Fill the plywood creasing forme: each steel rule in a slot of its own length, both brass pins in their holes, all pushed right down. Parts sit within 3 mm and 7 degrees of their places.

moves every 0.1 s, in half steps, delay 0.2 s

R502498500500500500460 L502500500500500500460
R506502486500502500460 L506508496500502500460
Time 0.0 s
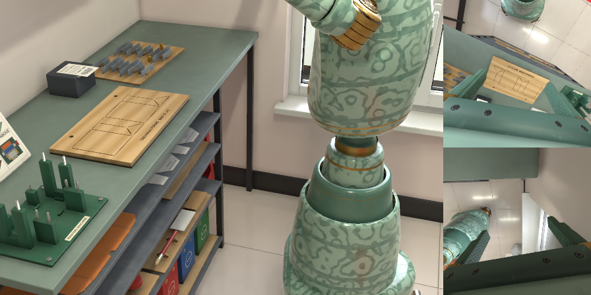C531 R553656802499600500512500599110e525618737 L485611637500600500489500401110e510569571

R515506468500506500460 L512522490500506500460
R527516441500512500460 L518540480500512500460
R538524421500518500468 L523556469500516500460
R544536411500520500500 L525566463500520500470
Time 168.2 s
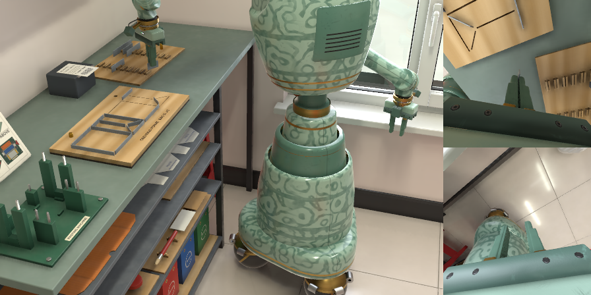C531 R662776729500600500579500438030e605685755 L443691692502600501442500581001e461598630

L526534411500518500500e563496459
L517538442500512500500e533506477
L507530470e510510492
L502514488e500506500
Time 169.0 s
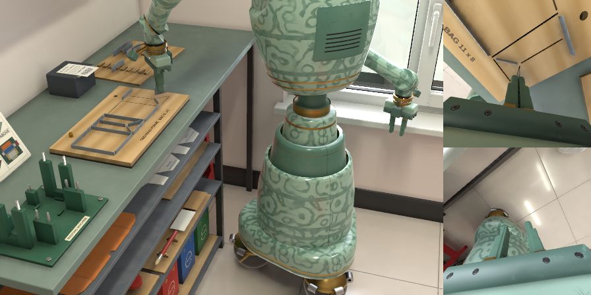C531 R662776728500600500579500438030e605685755 L450699669502600501455500589001e474597620

hold
hold
L498500500
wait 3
L502502500
L500506500
L500510502
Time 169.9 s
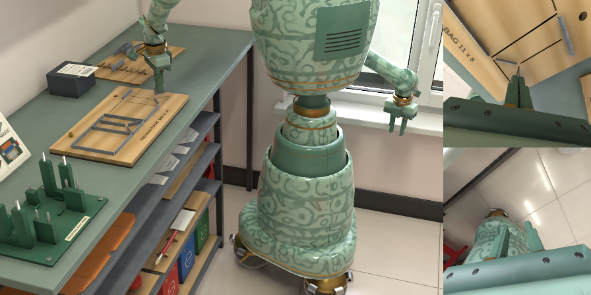C531 R662776728500600500579500438030e605685755 L450700670502600501455500589001e474597621

L498510500
L498510500498500498500
L500510500
L500512500
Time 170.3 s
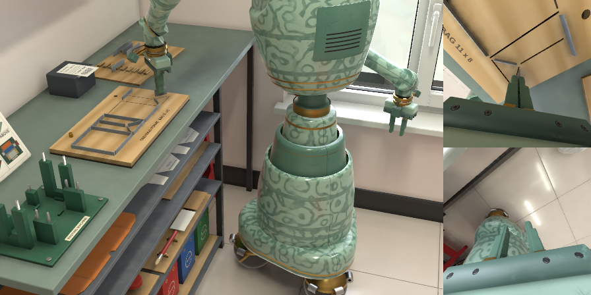C531 R662776728500600500579500438030e605685755 L450702670502600501455500589001e472598621

L500512500
L500500500
hold
hold
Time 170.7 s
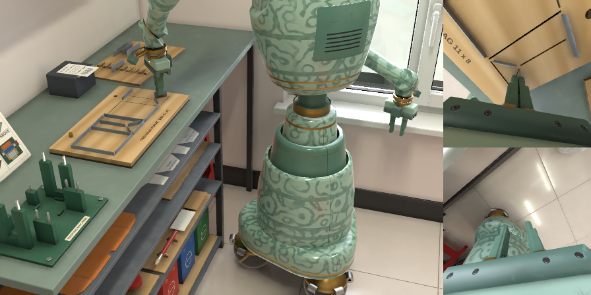C531 R662776729500600500579500438030e606685755 L450703670502600500455501589001e471599622

hold
hold
hold
L498500498
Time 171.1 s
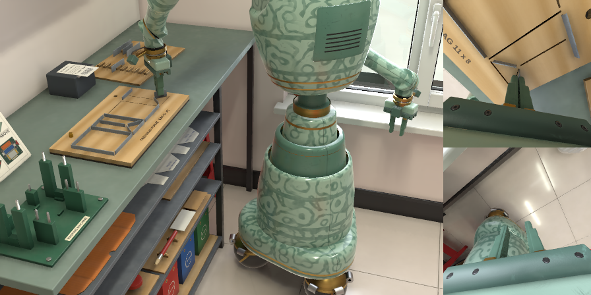C531 R662776728500600500579500438030e605685755 L450703670503600500455501589001e471599622

L500500496502500498500
L500502496
L500504498
L500506500
L500510500498500502500
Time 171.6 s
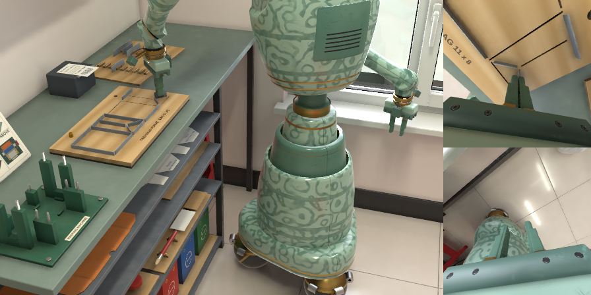C531 R662776728500600500579500438030e605685755 L450703669504600501455500589001e471599622

L498512500498500504500
L500512500
L500512498
L500510498
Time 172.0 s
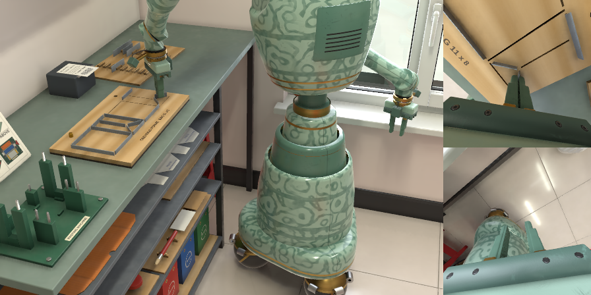C531 R662776728500600500579500438030e605685755 L450706669502600501455500589001e470600622

hold
L500500500
hold
hold
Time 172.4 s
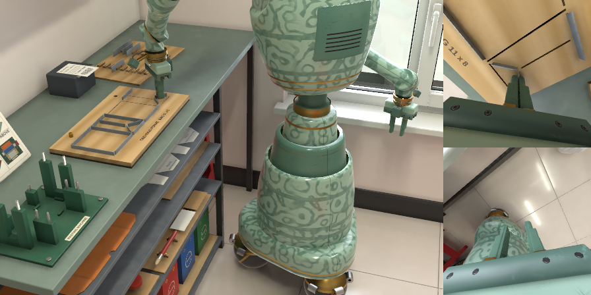C531 R662776729500600500579500438030e605685755 L450706669502600500455500589001e469600623

hold
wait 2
L500500498500500500511
hold
hold
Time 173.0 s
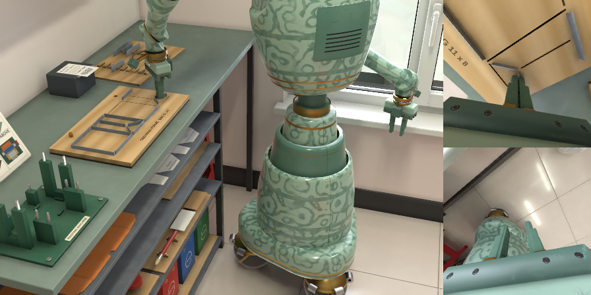C531 R662776728500600500579500438030e605685755 L450706669502600500455500589001e469600623

hold
L500492500
L500474500
L492458510500498500500
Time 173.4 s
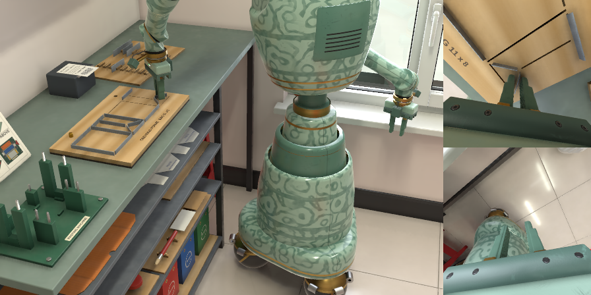C531 R662776728500600500579500438030e605685755 L450705669502600500455500589012e470600622

L475450539500490500500e488484512
L458452565500480500500e465496525
L448466579500474500500e443508541
L444480585500472500500e433518550
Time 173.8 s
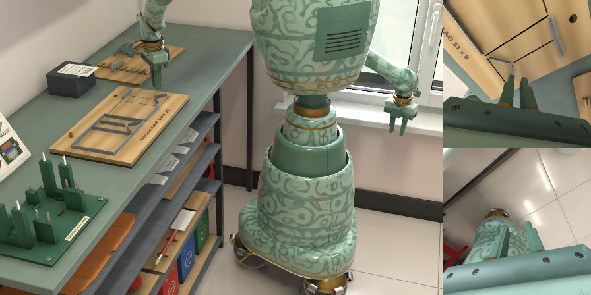C531 R662776728500600500579500438030e605685755 L445696676502600500449501586012e468596625

L442488589500472502500e431526558
L442492589500472502500e435528562
L442496587500474500500e440532565
L442498587500474500500e446534565
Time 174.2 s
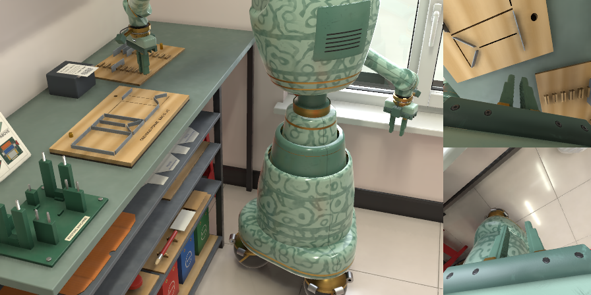C531 R662776728500600500579500438030e605685755 L433693694501600500432501573012e453601636

L442500587500472502500
L442502587500472502500
L442504587500472502500
L442508587500472502500
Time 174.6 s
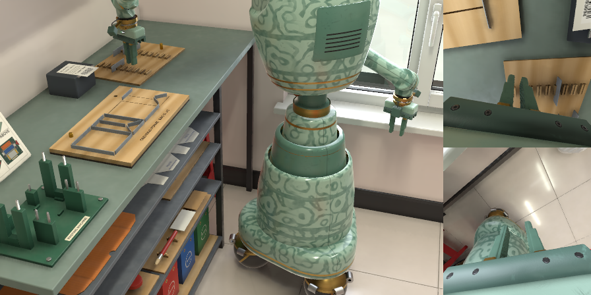C531 R662776728500600500579500438030e605685755 L420693712501600500419501559012e442608651

L444516585500474502500
L450522575500476502500
L463530553500484502500
L477528531500492502500
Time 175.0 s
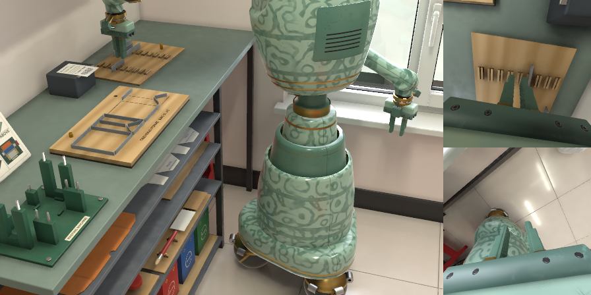C531 R662776729500600500579500438030e605685755 L408696730501600500409501542012e436617668

L488516510
hold
L500500498502500502500
hold
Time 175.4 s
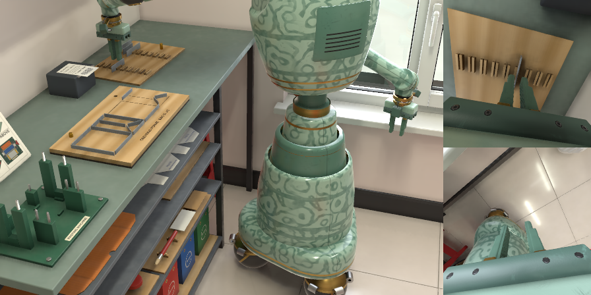C531 R662776729500600500579500438030e605685755 L405700734501600499408501538012e435620674

hold
L502518500
L502534502
L502530502500500502500
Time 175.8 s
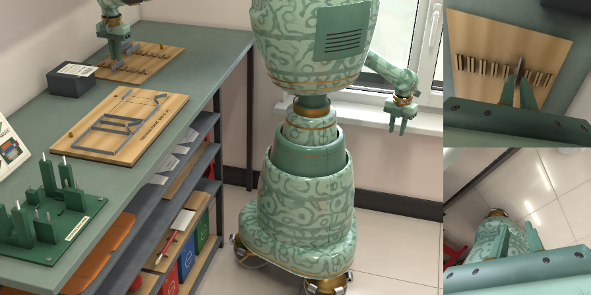C531 R662776728500600500579500438030e605685755 L405700734500600500408500538012e435619673

hold
hold
hold
L500498500500500500488
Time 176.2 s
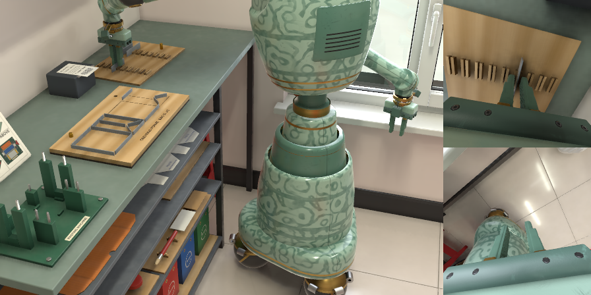C531 R662776728500600500579500438030e605685755 L405705734499600500408499538012e435621675

hold
hold
hold
L500494500
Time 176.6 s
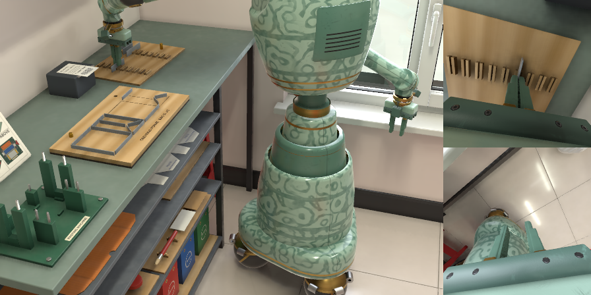C531 R662776728500600500579500438030e605685755 L405705734499600500408499538001e435621675

L500468500
L502442500
L502454498
L500480500
